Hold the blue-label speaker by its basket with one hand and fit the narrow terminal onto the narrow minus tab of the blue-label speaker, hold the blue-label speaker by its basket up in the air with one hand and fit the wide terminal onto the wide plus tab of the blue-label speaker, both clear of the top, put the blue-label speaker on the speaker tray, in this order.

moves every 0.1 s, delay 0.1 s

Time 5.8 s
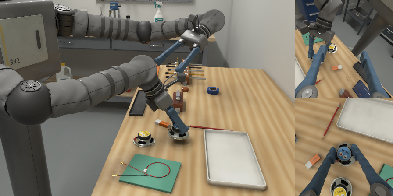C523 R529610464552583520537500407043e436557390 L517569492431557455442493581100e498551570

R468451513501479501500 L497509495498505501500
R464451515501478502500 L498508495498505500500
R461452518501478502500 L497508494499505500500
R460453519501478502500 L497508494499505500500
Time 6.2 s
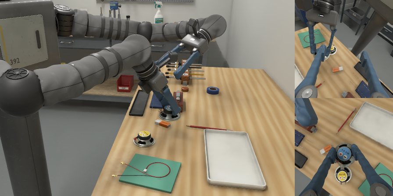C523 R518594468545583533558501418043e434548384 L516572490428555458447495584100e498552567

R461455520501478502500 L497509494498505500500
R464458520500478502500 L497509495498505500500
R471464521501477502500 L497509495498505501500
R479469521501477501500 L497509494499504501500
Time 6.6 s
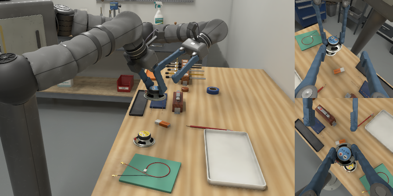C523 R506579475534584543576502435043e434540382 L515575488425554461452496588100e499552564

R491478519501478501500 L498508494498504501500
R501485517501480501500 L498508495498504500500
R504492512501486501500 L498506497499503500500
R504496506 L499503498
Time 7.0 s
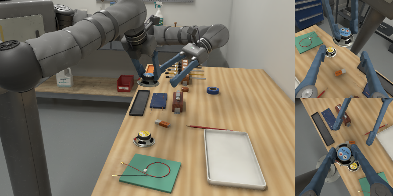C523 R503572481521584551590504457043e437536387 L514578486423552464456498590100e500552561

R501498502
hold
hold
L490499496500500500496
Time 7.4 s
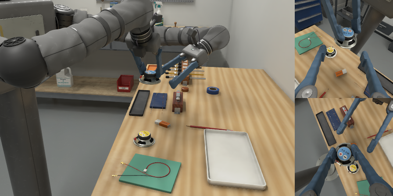C523 R504571482518584552592504460043e438536388 L514578486423552464457498590100e500552561

L481498491500500500493
L475498489
L477498489
L481498490500500500497
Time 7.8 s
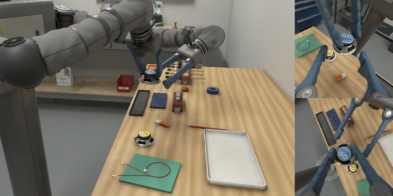C523 R504571482519584552592505460043e438536388 L507578483423553465457498590093e498556563

L484499492
L487499493
L490500495
hold
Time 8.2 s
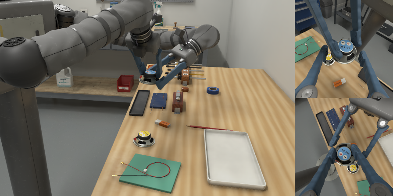C523 R504571482519584552592505460043e438536388 L503577480423553465457497590091e498559564

hold
hold
L500499500500500500460
L500499500500500500460
L500500500500500500460
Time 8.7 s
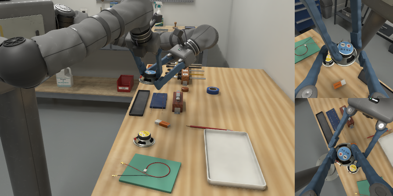C523 R504571482519584552592504460043e438536388 L502577480423553465457497590090e497559564

L500500500500500500460
L500500500500500500490
L500500500500500500490
L500500500500500500490
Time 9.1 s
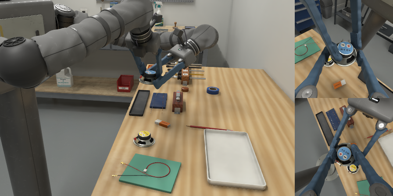C523 R504571482519584552591504460043e438536388 L502577480423553465457497590075e497559564

hold
hold
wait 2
R500500500500500500511
hold
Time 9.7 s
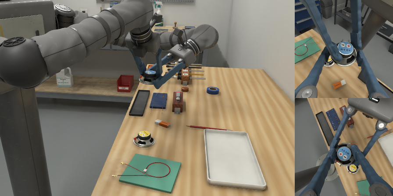C523 R504571482519584552591504460043e438536388 L502577480423553465457497590075e497559564

hold
hold
hold
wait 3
R499494499
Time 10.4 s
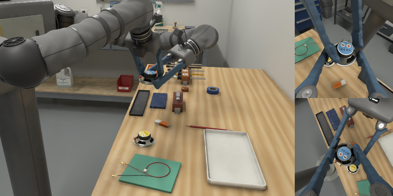C523 R504571482519584552591504460054e438536388 L502578480423553465457497590075e497559564

R498482498
R497473497499501500500 L502499496
R496469495499504500500 L505497489500499501500
R494472491499508501500 L509494482500496504500
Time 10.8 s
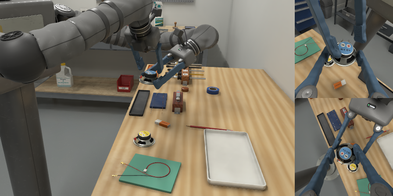C523 R503564481519584551591504458054e437531387 L503577479423553464457497590075e498559562

R492478485499513502500 L512492476501491510500
R490486478498517502500 L514491472502487514500
R488493472498519502500e486494478 L515491471503484517500
R486500466498519502500 L515490470503483518500
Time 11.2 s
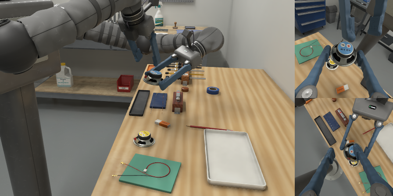C523 R500558475526585545582505443054e434527382 L507574470421543456447488584075e499562555

R484507461498519502500 L516490470502483518500
R483514457498519503497 L516490470502483518500
R481520453498519503500 L516491470502483518500
R481526451498519503500 L516490470503483518500
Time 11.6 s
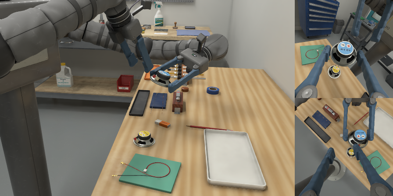C523 R494562461534587537567506426054e425528371 L512571460424528442436473572075e498567549

R480530449497519503500 L516490470503483518500
R480534448497520503493 L516490470503483518500
R481538447497520503500 L516491470502483518500
R481542448497520502496 L516491471502483518500
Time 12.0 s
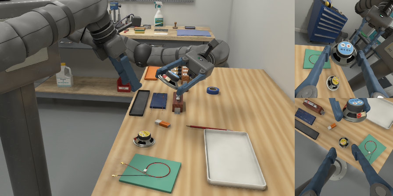C523 R487573444538589526548505412044e414533360 L517568450432516429430456557075e495573544

R482545449497519502500 L516491470502483518500
R483547452498519503496 L517490471502483518500
R485549454498519503500 L517490470502483518500
R487550458498520503496 L518490471502482518500
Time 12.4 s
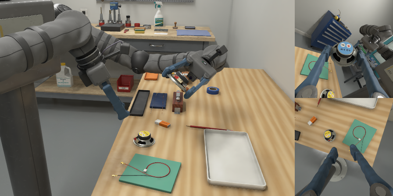C523 R481588427541590515527504404036e402540353 L523565439444505417432440542075e492579540

R489551462497520502500 L517491471503483518500e487522487
R492552468497519502500 L517491471503483518500
R495551474497519502500 L516492471503483517500
R498547481498517502500 L515492474502484516500
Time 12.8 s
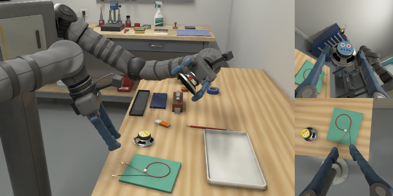C523 R478606415540591504505502400032e396548351 L528562429461499408439425527075e488586536

R500540488498515502500 L514493478501486514500
R501529493498511501497 L510495484501490510500
R501516497 L506497490
R501507499499503500500 L502498496500497502500
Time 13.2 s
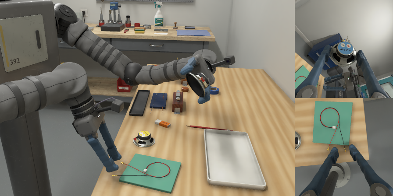C523 R478617412539592496490500400032e397553352 L532560423474496404447417518075e486589533

hold
R500501500
hold
L500500500
hold
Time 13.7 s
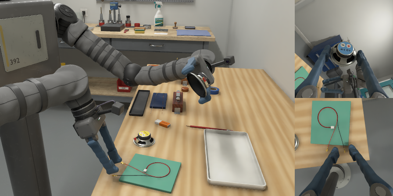C523 R478617412539592496489500401029e397553352 L532560423475496403447417517075e485590533

hold
R503506500500494497493
R505513500500490495485
R507518500500490495500
R507517500
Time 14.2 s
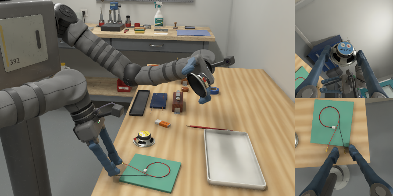C523 R479621412542591499498500400026e395556352 L532560423475496403447417517075e485590533

R507514500500497498500
R506511500
hold
hold
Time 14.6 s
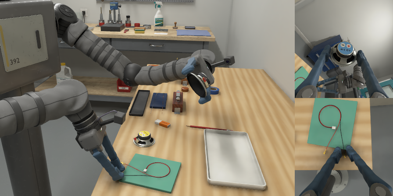C523 R481625412544590500500500400014e395558352 L532560423475496403447417517075e485590533

R501503500
hold
hold
R501503500500500500486
hold
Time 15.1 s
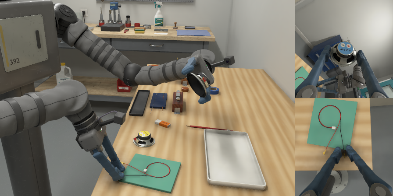C523 R481625412544590500500500400014e395558352 L532560423475496403447417517075e485590533

hold
hold
hold
hold
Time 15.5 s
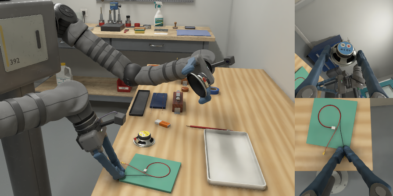C523 R481625412544590500500499400001e395558352 L532560423475496403447417517075e485590533

hold
hold
R500490500
R501480501502500500500
R503472501507500497500 L500500499
